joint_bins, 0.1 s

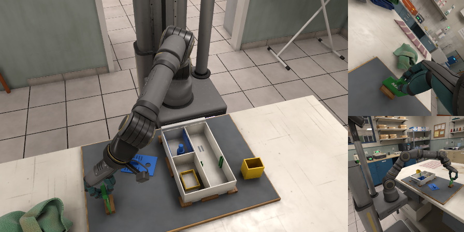R joints 13 34 -22 69 -22 61 67, 499 -329 957, 0 0 -100, 1 -100 0, 8, tips 13 28 105, 19 49 105, 4 50 105. Torso joints 452. Base. Camera 878 -263 1592, -66 21 -72, 29 96 1

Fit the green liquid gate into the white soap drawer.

126 117 131 137 127 123 118 0 128 128 128 128 128 128 128 128 128 128 128 128 128
